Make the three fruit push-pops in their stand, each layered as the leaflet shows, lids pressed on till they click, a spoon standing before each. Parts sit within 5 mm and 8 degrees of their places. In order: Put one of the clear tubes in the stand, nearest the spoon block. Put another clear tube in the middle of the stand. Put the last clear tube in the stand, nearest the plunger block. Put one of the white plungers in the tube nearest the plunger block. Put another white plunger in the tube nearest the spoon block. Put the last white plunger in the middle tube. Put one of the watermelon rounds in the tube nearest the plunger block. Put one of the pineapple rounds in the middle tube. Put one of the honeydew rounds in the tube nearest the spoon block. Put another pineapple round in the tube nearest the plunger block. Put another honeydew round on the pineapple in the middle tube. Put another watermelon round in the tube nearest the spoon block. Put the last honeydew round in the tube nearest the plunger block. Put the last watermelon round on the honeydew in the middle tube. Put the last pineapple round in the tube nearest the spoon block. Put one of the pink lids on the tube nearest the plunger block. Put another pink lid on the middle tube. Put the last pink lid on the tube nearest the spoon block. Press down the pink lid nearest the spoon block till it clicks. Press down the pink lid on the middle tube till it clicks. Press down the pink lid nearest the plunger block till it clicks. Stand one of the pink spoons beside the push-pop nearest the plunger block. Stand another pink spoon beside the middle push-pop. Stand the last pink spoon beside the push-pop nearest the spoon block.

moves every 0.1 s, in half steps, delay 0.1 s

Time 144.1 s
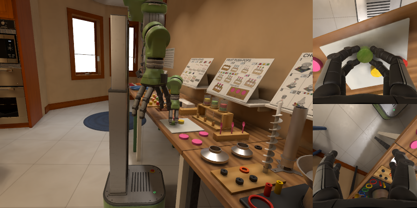C515 R498546406500600500565500576126t518426647i518574647m482574647r482426647e495508479 L531596521500600500503500600023t519519646i518481646m482481646r482519646e494538589

L543422534
L558420541
L563424545
L568426546
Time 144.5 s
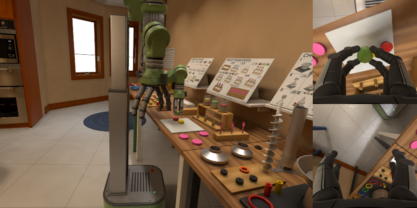C515 R498546406500600500565500576126t518426647i518574647m482574647r482426647e495508479 L540580527500600499503501600022t519519646i518481646m482482646r482518646e497536589

L569430548
L570434550
L571436551
L573436553
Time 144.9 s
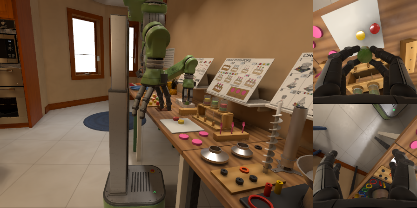C515 R499546406500600500565500576126t518426647i518574647m482574647r482426647e495508479 L555564537500600499503501600021t519519646i518481646m482482646r482518646e504530588

L574438555
L574444555
L578446554
L582454557
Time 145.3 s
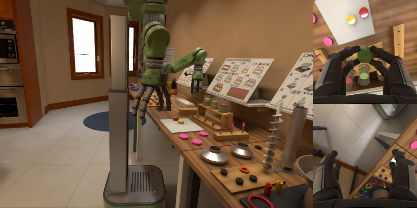C515 R498546406500600500565500576126t518426647i518574647m482574647r482426647e495508479 L571551549499600500503500600021t519519646i518482646m482482646r482518645e512517589

L580468558
L576490555
L569512551
L546524534
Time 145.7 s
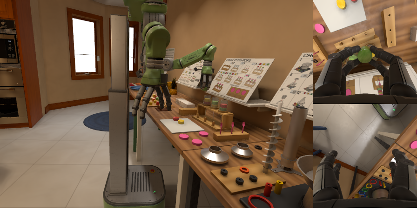C515 R499546406500600500565500576126t518426647i518574647m482574647r482426647e495508479 L589545561499600500503500600021t519519646i518482646m482482646r482518645e523509590

L525528520
L508522509
L499514503
hold
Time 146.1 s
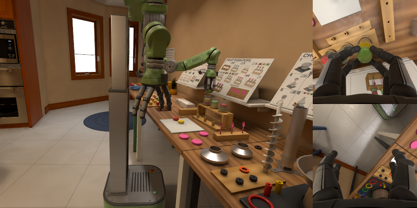C515 R499546406500600500565500576126t518426647i518574647m482574647r482426647e495508479 L597550566499600500503500600021t519519646i518482646m482482646r482518645e528512591

Le483460504
Li501504499m501504499r501496500e484458505
Li501504499m501504499r501496500
L498502504i501504499m501504498r501496499
